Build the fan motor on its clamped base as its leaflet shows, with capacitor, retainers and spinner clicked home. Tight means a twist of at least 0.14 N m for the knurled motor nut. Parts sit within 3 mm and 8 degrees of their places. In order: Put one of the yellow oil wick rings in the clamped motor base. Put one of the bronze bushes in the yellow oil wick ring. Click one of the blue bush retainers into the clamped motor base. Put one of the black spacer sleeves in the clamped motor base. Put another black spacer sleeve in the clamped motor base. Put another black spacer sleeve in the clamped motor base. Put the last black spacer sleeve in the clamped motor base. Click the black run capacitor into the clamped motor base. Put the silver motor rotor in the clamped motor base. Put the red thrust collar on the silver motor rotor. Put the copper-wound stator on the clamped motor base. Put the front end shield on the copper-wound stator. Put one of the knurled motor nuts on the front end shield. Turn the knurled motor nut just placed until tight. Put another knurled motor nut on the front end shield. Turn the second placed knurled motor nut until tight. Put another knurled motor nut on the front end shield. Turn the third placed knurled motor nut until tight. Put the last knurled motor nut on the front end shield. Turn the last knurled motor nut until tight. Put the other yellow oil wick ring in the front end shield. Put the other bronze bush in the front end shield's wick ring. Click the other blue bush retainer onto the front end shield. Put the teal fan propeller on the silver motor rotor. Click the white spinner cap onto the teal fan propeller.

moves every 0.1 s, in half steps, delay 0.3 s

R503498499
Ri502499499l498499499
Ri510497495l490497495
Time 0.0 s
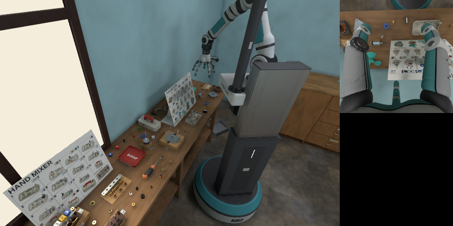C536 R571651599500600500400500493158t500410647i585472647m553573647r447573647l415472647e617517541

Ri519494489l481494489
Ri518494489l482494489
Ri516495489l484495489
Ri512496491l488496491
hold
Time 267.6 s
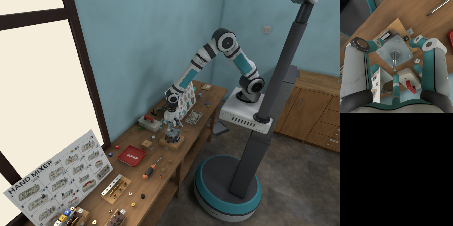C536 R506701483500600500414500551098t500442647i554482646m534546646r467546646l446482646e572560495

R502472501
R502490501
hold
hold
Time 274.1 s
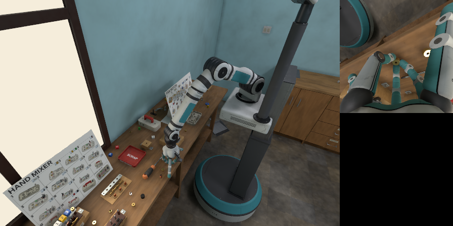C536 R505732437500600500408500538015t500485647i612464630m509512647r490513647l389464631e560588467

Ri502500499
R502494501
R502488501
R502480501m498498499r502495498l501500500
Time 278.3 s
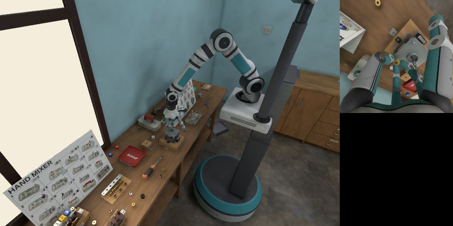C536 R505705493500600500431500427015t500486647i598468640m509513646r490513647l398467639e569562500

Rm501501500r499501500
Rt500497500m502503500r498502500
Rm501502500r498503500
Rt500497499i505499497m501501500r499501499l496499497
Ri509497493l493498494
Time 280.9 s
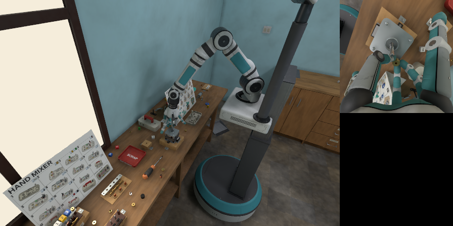C536 R505706493492599489439504579014t500485646i603467638m509511646r493514647l396466637e570561503

R500498500500398500500t500497500m502502499r498503500
R500498500500394500500r498503500
R500498500500388500500t500498501i502499498m500501500r498499500l497499497
R500498500500384500500t500503501i507498494m498498501r501495500l495498495
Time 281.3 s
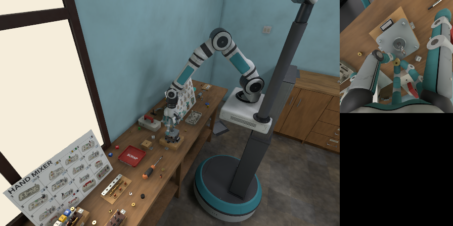C536 R505706493498599486408504539018t500483645i606465635m510513646r492515647l392465634e568563504

R500498500502386501500
R503498499502442501500t500505500m497496500r503495500
R504498501500528500500t500505500m497496500
R505498504500586500500t500500499m497496499r500499499
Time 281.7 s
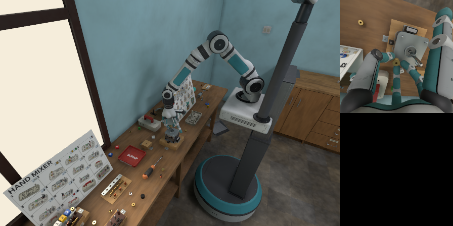C536 R505706493510599489410504456021t500481646i608465633m511514646r490516647l392465633e565566503

R506498502500608500500t500503498m498498498r502496497l497499497
R504498501499612502500t500507496i498500501m494495496r504493496l499500499
R504498501499612502500t500511495i495502504m492493494r506490494l502501502
R506498502500606500500t500511494i494502505m491493494r507490494l505502504
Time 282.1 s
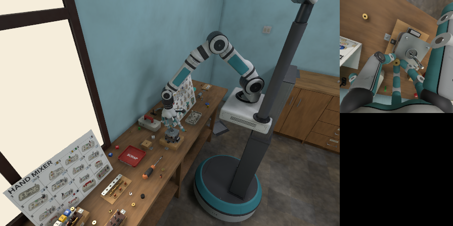C536 R505706493509599490408504460015t500485647i613464629m510512648r491514648l390464632e565566503

R506496502500598500500i494502505l506502505
R504496499499588502500t500507496i496501503m493494496r505492496l504501503
R504498499499562502500t500502499i501500499m498498499r501497499l499500499
R504496501500528500500t500499500i504499497m501500500r499500500l497499497
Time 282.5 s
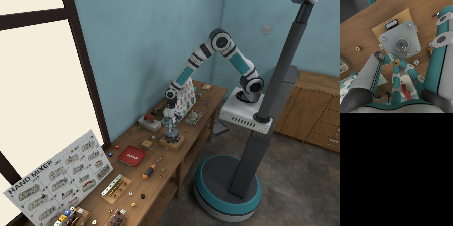C536 R505706493498599487410504543013t500486646i608465633m509511647r491513647l393465634e568563504

R504498501500476500500m500501500
R502498501500432500500t500499499m500501499r499501499l495498496
R502498501500412500500m500501499
R500498500500402500500t500497500m502502499r499503499
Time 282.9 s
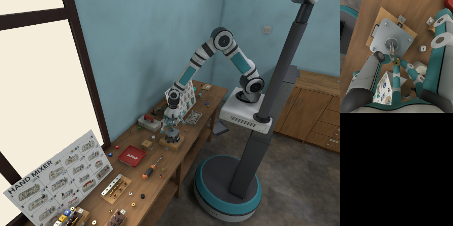C536 R505706493492599489439504579015t500485647i607465634m511511648r491513647l397467638e570561503

R500498500500394500500t500496501m503503500r498504500
R500498500500388500500m502503500
R500498500500386500500t500502500i504499497m497498500r501498500l494498495
R500498500500386500500t500505500r503496500
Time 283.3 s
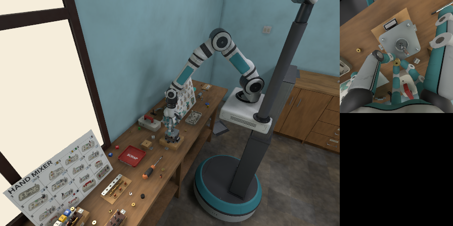C536 R505706493500599486404504528019t500483646i609465632m511513647r489515647l393465635e568563504

R501498498500412500500t500505500i503499497m496496500
R503498499500494500500t500505500m496496500r503495500
R503498503500568500500t500500499m496496500r503495500
R503498503500602500500t500503499m499499499r501499499
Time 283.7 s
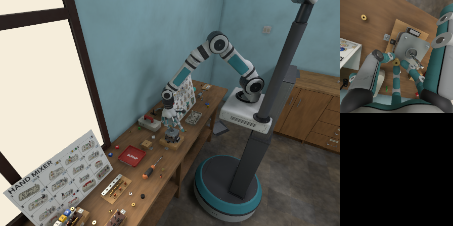C536 R505706493510599491417504444019t500483647i612464630m511514647r489515647l390464632e565566502

R506498502500612500500t500507497i498500502m496495496r502496497l499500499
R506498502500612500500t500511495i495501505m493493494r504493495l502501502
R506498502500608500500t500512493i494502505m492491493r506491494l506502505
R504498501500602500500i494502505l507502506
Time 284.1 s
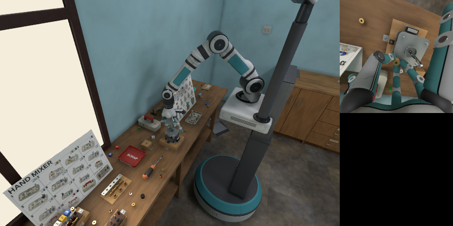C536 R504706493507599488404504472015t500484647i613464629m509512648r491513648l389464631e566565503

R504498499499594502500t500510494i495502504r505492495l506502505
R504496499499574502500t500505498i500500501m497496498r502496498l501500500
R504496501500544500500t500500501i503499498m500500501r500501500l496499497
R504496501500496500500t500499500m500501500
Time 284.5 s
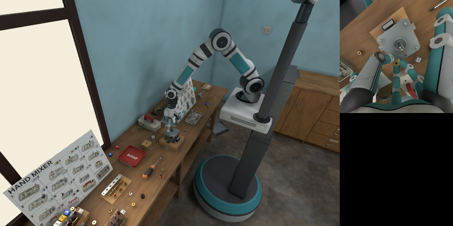C536 R505706493497599487415504553013t500486647i607465634m509511647r491513647l394465635e568562504

R502498501500446500500m500501499r499501500
R502500501500418500500t500499499m500501499
R499498502500404500500t500498500m501501500r499501500
R500498500500398500500t500495500i501500499m503504500r497504500l498499498
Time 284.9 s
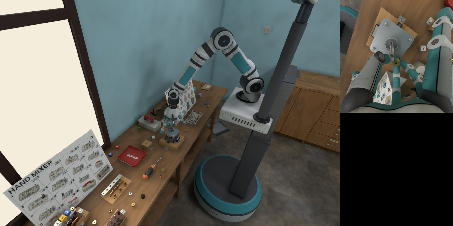C536 R505706493492599488435504576016t500485648i608465634m510513648r491514647l395466636e570561503

R500498500500392500500i502499498l497499497
R500498500500386500500t500502500i504499496m498498500r501498500l495498495
R500498500500384500500t500506500m496495500r503495500
R501498498500392500500m496495499
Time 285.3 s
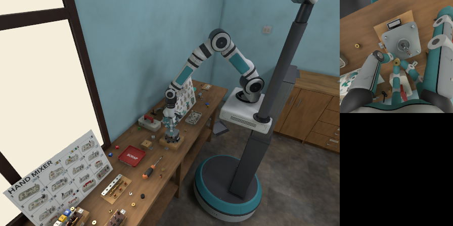C536 R505706493502599486401504516020t500482647i609465633m511514647r489515647l392465634e567564504

R503498499500458500500t500504499m496494499r504495499
R504498501500544500500t500500499m499499499
R505498504500594500500t500506497m497496498r503497498l497499497
R505498504500610500500t500510494i501499499m495494495r504494495l499500500
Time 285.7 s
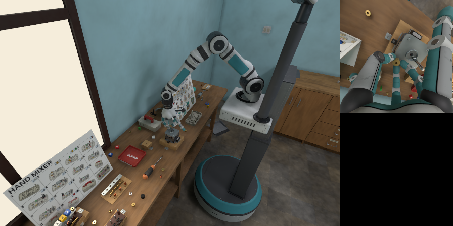C536 R505706493512599492424504435016t500484648i609465633m509513648r490513647l391464633e564567502

R506498502500612500500t500513493i497501502m492491493r505491494l503501503
R504496501500610500500t500512494i495502504r504490494l506502505
R504496501500604500500i494502505l506502505
R506496500499598502500i497501502l506502505
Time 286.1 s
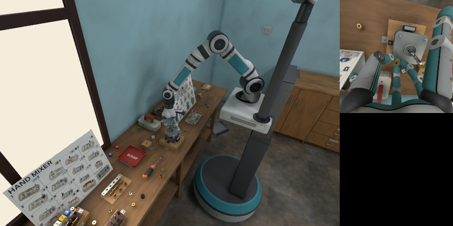C536 R505706493506599487401504486014t500485647i609465633m509512648r492513647l391464633e566565504

R506496500499584502500t500507496m495494496r504494496l502501502
R504496499500556500500t500502499i502499499m499498499r501499499l498499498
R504496501500530500500t500499500m501500500r500501500l496499497
hold
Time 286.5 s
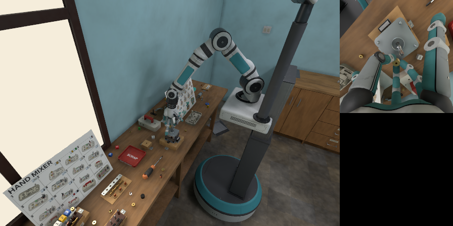C536 R505706493495599487421504562013t500486647i601467639m508512647r491512647l397466638e569562504

R504498501500502500500t500499500m500501500r499500500
Rt500499499m500501499r499501499
R503498499t500496499m501503499r497503500
Rt500494500i506498495m503506499r497504500l497499497
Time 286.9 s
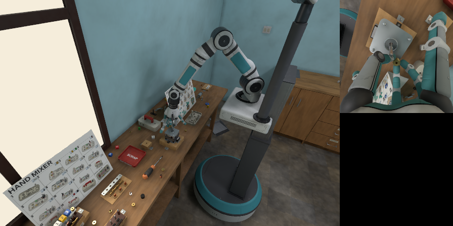C536 R505706493491599489442504581017t500484647i602467639m510513648r491514647l396466637e570561503

Ri509497493m503504499l495498496
Rt500498500i507498494m502502500l496499497
R502498501500492500500t500501500m499499500r500499500
R501498503500458500500i504499497r500499500l496499496
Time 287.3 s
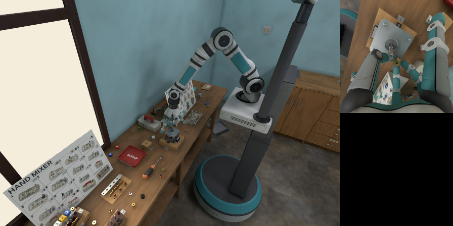C536 R505706493491599489442504581023t500480646i602467639m511516647r489516646l394466635e570561503

R501498503500426500500m499499500l496499496
R499498502500408500500
R500498500500400500500i504498497l498499498
R500498500500396500500i504498497
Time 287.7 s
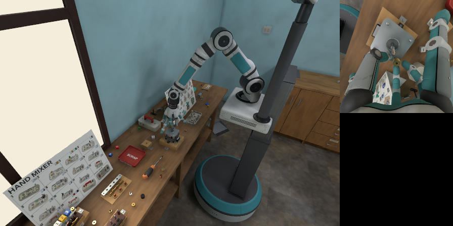C536 R505706493493599488431504572026t500479647i605466636m512517646r488517647l390465632e569561503

R500498500500390500500i504498496
R502498501500386500500t500503500i503499497m499498500r502498500
R503498499500384500500t500505500m497496500r503496500
R501498498500418500500t500505500r503496500
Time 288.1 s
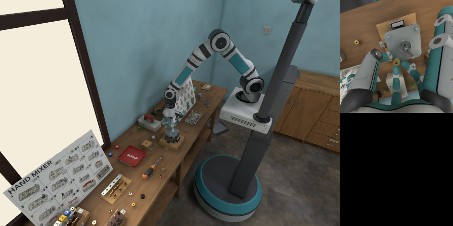C536 R505706493503599487400504505025t500479647i610464632m512517646r487517647l387463629e567564504

R502498501500502500500t500505500m497496500r503496500
R503496503499574502500t500502500m497496500r503496500
R506496502499604502500t500500499m497496500r501499500
R506498502500612500500t500505497m497497498r502497498l501500501
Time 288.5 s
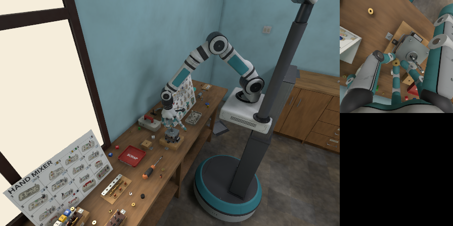C536 R505706493512599493426504433018t500483647i610464631m510514647r490514647l387463629e564567502

R504498501500612500500t500510495i499500500m495495495r504493495l505502504
R506498502500608500500t500513493i496502503m494493493r505489493l506502505
R506498502500600500500t500511494i494502505l506502505
R506498500500594500500t500509495m495494496r503490495l505502504
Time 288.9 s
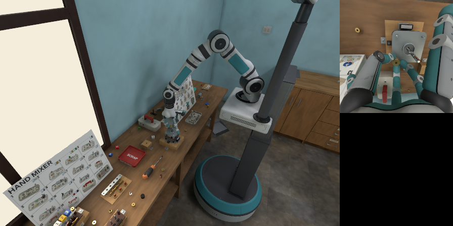C536 R505706493504599487400504496015t500484647i610464632m509512648r492514648l387463629e566564504

R504496499499570502500t500504498i502499499m498497499r501495498l501500501
R504496499499540502500t500499500i505498496m500500501r499500500l497499497
R504498501500492500500m500501500r499500500l496499497
R502498501500442500500t500499500r499500500
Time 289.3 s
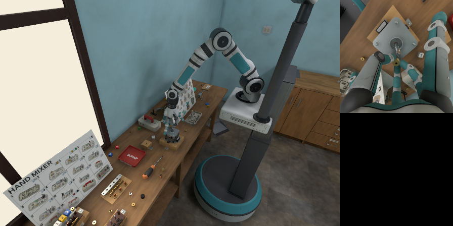C536 R505706493494599488427504568013t500486646i602467638m509511646r493514647l394466635e569562503

R501498503500416500500t500499500m500501499r499500500
R499498502500404500500t500498500m501501500r499502500
R500498500500396500500t500496499m503503499r498503499
R500498500500390500500t500497500
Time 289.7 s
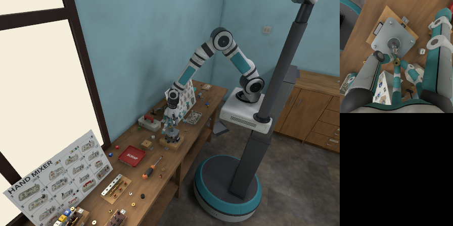C536 R505706493494599488424504565017t500484647i607465635m510513647r492515647l391465632e569562503

R500498500500386500500t500502500i506498494m499499500r500496500l496499497
R501498498500386500500t500504500r501495500
R501498498500396500500t500505500i505499495m498497501
R502498501500466500500t500505500m497496500r503495500
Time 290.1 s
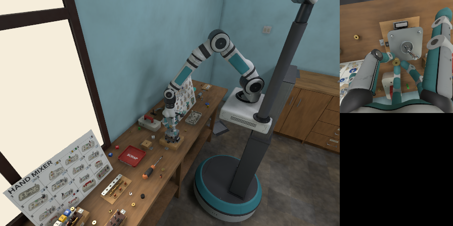C536 R505706493505599487400504492023t500481646i607465635m511516646r490517646l391465632e566565504

R504498501500550500500t500499500m497496500r501499500
R506498502500596500500t500499499m497495499
R506498502500612500500t500504498m499499499r502496498
R506498502500612500500t500509497i503499497m496496497r504493496l502500502
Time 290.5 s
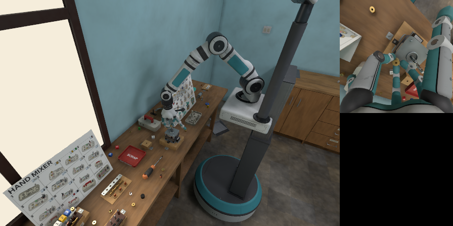C536 R505706493512599492424504435016t500484647i609465633m510513647r490513647l387464629e564567502

R506498502500610500500t500512495i499500500m493494495r506490494l505501505
R506498502500604500500t500512494i496501503m492492494r507488493l507502506
R504498501500596500500i495501504l507502506
R504498501499580502500t500507496i500500501m495495496r504493496l502501502
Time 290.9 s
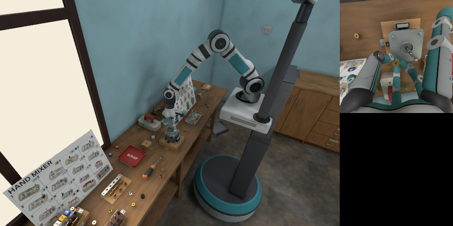C536 R505706493503599486401504509015t500485647i608465633m510511647r491514648l387464629e567564504

R506498502499554502500t500501500i504499497m499500500r500499500l497499497
R504496501500514500500t500499500i505499496m500501500r499501500l495499496
R502498501500460500500i503499498m500501500
R501498503500422500500t500499499i502499499m500501499l497499497
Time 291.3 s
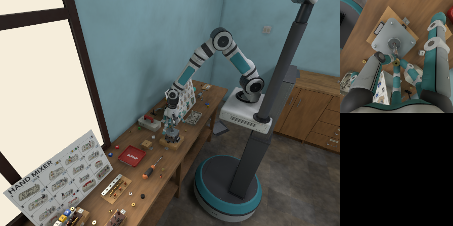C536 R505706493493599488432504573014t500486647i602467639m510510647r492514647l394466635e569561503

R501498503500406500500m500501500r499501500
R500498500500400500500t500496500m502503500r497503500
R500498500500394500500t500495500i503499498m502504500l497499497
R500498500500388500500i505499496r498502499
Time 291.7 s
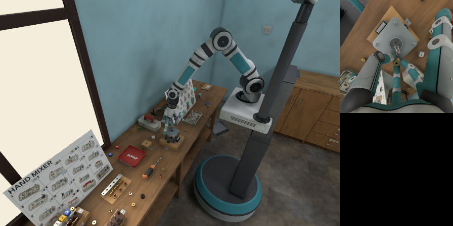C536 R505706493496599487418504557017t500484647i607465635m511512647r491515648l390465632e569562504

R501498498500386500500t500505500i506498494m495496500r503494499l494498495
R501498498500384500500t500505500m495496500r503494499
R503498499500432500500t500505500i503499497m495495500
R502498501499520502500t500501500m497497499r502497500
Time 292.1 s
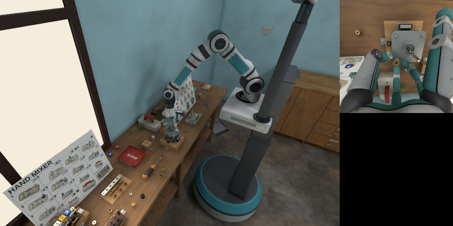C536 R505706493507599488402504479025t500479647i608465633m513515647r489517647l392465634e566565504

R503498503501584503500t500505497i500500501m498496497r503497498l501500500
R505498504500608500500t500510495i495502505m496494496r505494496l504501503
R506498502500612500500t500512493m494492494r504491494l506502505
R506498502500612500500i492503507r503490494l506502505
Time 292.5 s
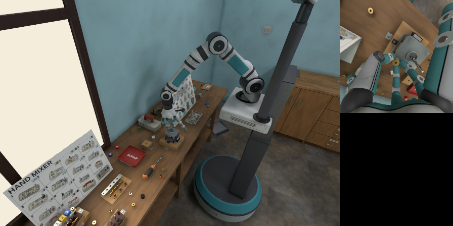C536 R505706492511599491419504442016t500483648i613463629m509512648r491513647l387464629e565566502

R506496502500608500500i493502506r503489494l506502505
R506496502500598500500t500509495i494502505l506502505
R506496500499590502500t500507496m495494496r502491496
R506496500499566502500t500503499i501500499m498498499r501497499l500500499
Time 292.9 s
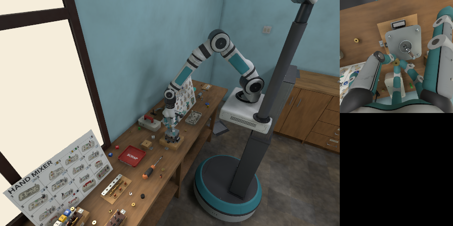C536 R505706493501599487403504522013t500486646i607465634m509511647r493514646l393465634e567564504

R504496499500532500500t500499500i503499497m500501500r500501500l496499497
R504496501500480500500l496499497
R502498501500434500500m500500499r499500499
R502498501500412500500t500499499m500500499r499500499
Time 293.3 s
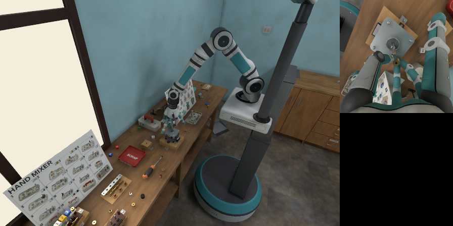C536 R505706493492599489436504577014t500485646i601467639m509511647r493514647l398467638e570561503

R500498500500402500500t500497499m502501499r498502499
R500498500500396500500t500496500m503502499r498503500
R500498500500390500500t500498500
R500498500500386500500t500501501i512496490m498499500r499498501l493497494
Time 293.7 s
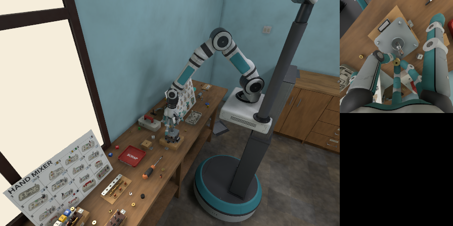C536 R505706493497599487412504548017t500484646i601467639m510513647r492515646l394466635e569562504

R500498500500384500500t500504501m497498501r501495501
R501498498500406500500m497497500r501495500
R503498499500486500500t500505500m497496500r503495500
R504498501500564500500m497496500r501499500
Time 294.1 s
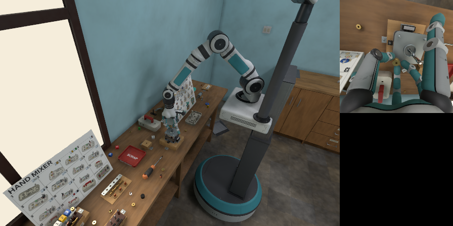C536 R505706493508599489406504466023t500481646i603467638m512515646r490517646l393465634e565565503

R505498504500600500500t500501499m497496500
R506498502500610500500t500504498m498498498r502495498
R504498501500612500500t500508496i498500501m494495495r505492496l503501503
R506498502500610500500t500512494i495502504m492492493r507489494l506502505
